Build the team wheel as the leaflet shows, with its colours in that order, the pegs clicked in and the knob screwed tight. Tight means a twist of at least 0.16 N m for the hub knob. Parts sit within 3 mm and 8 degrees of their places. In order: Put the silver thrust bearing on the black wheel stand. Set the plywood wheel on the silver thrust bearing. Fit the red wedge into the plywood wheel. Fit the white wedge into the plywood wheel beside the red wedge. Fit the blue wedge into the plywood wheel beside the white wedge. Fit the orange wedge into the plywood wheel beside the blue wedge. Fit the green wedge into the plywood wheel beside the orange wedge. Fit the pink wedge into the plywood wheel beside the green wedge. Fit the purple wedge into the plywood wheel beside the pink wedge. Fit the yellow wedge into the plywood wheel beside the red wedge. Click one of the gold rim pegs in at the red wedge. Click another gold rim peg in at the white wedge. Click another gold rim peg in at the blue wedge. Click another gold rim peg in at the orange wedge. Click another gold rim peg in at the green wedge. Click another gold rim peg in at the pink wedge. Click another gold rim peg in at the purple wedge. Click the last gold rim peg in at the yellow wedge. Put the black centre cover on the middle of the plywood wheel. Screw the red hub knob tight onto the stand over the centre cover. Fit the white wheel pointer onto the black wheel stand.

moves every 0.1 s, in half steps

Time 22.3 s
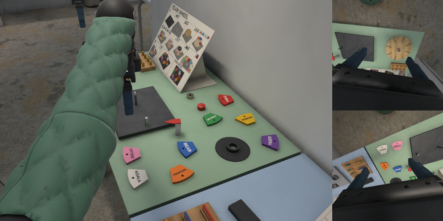C537 R473607406500600500474500596110e460571282 L418597528500600500474500596110e308575580

R498498496 L498496496
B502496500
R498498499 B508487500
L501496496 B515475500
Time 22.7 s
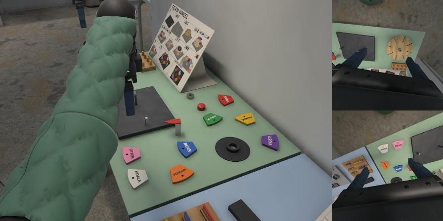C537 R475607404500600499474501596110e462572280 L420597526500600499474501596110e310575578

B522464500
B527455500
B531448500
L496498499 B532446500
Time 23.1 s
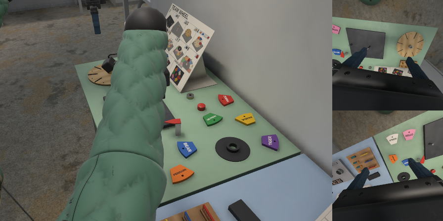C537 R493608387500600500474500596110e477572265 L437597509500600500474500596110e325574564

B531448500
B528453500
B524460500
B517472499
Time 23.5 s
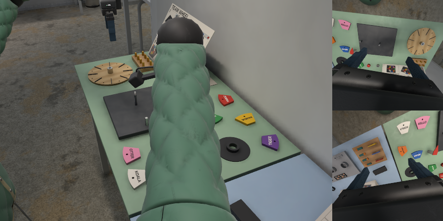C537 R507607373500600500474500596110e493571251 L452597495500600500474500596110e340576549

B510484499
hold
hold
R496496502
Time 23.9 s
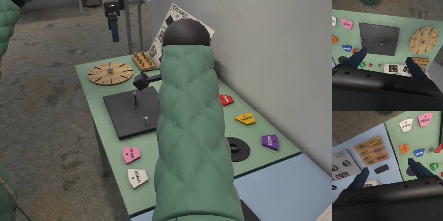C537 R509607371500600500474500596110e496571247 L453597493500600500474500596110e344576546

hold
hold
hold
hold
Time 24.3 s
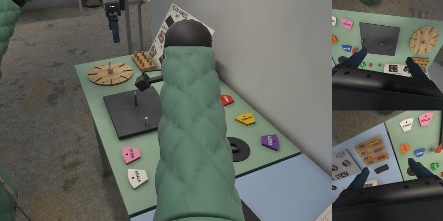C537 R510607371500600500474500597110e496572247 L454597493500600500474500596110e344575546

hold
hold
hold
R500498487 L507504498500504500460
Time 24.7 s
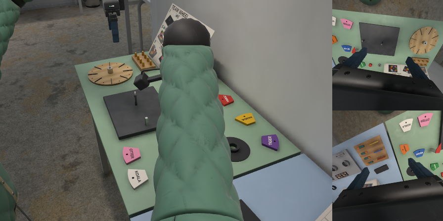C537 R509607371500600500474500596110e496571247 L454598493500600500474500597110e344575546

R501496473500502500500 L517512501500508500460e525506504
R502494451500504500500 L536528505500518500460e541514506
R502490431500506500500 L551544509500528500465
R504490412500508500500 L566558512500538500500
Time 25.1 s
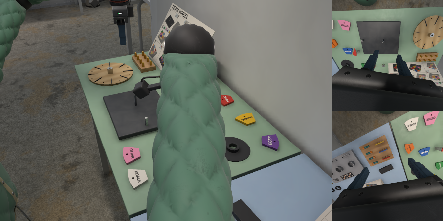C537 R510606361500600500477500597110e493573240 L463605495499600499489501599050e350577547

R504488392500510500500e459524416 L582570515501550498500
R504492385500510500500e453526414 L592578517501560498500
R505494388500510500500e452528418 L597584518501568498500
R505500408500506500500e461530435 L595582520501570498500
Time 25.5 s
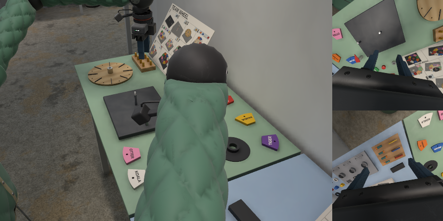C537 R511605338500600500484500599110e483579221 L482622499499600500532500595050e363577546

R502504431500504500500 L599586522501570498500
R500506457 L599584522500570497500e594506486
R499506479 L597584521500570497500e593508483
R497504490 L596586523501570498500e597514481
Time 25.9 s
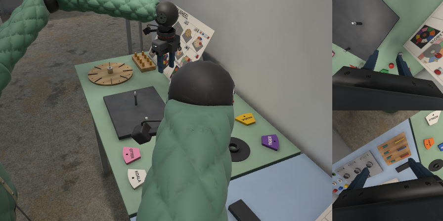C537 R512607331500600500485500599110e478582213 L502640504499600500574501567050e379578544

L594586522501566498500e600522478
L589582518500560497500e595526477
L579578515500550497500e587530478
L563566513501538498500e576528480
